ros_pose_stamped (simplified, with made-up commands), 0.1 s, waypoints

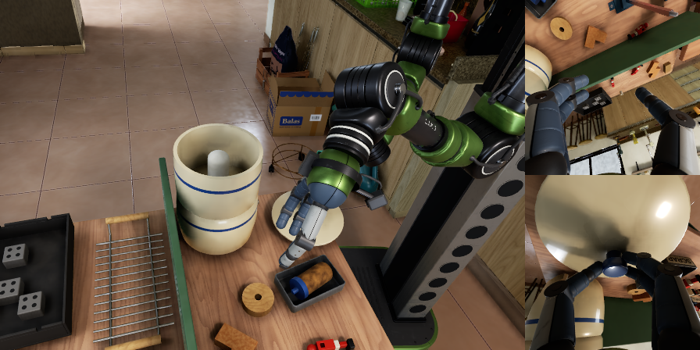R 400 101 78, 30 28 -91, -68 73 0, 25, tips 0 -20 144, 12 21 146, -12 23 146. L 543 461 388, 37 19 -91, 18 94 27, 66, tips 0 42 145, 12 -41 147, -12 -42 146. Base. Camera 640 787 806, -11 -74 -67, -99 5 10
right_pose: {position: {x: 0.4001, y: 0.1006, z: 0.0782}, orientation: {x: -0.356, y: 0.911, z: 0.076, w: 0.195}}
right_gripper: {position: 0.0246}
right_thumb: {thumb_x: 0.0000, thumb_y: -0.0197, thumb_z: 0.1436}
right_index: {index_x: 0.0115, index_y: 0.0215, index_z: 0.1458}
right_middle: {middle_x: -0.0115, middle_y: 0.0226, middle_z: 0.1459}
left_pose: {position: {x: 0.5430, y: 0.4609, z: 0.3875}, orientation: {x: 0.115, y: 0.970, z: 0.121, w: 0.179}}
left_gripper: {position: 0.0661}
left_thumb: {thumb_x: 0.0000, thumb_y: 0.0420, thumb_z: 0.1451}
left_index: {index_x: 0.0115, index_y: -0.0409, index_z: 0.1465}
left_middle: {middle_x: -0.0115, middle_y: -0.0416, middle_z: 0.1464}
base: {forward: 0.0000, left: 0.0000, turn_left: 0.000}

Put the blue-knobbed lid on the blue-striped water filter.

right_pose: {position: {x: 0.4000, y: 0.1036, z: 0.1913}, orientation: {x: -0.356, y: 0.912, z: 0.074, w: 0.191}}
right_gripper: {position: 0.0100}
right_thumb: {thumb_x: 0.0000, thumb_y: 0.0074, thumb_z: 0.1305}
right_index: {index_x: 0.0115, index_y: -0.0030, index_z: 0.1359}
right_middle: {middle_x: -0.0115, middle_y: -0.0024, middle_z: 0.1359}
left_pose: {position: {x: 0.5427, y: 0.4606, z: 0.3876}, orientation: {x: 0.114, y: 0.970, z: 0.121, w: 0.179}}
left_gripper: {position: 0.0669}
left_thumb: {thumb_x: 0.0000, thumb_y: 0.0416, thumb_z: 0.1445}
left_index: {index_x: 0.0115, index_y: -0.0414, index_z: 0.1465}
left_middle: {middle_x: -0.0115, middle_y: -0.0420, middle_z: 0.1463}
base: {forward: 0.0000, left: 0.0001, turn_left: 0.000}
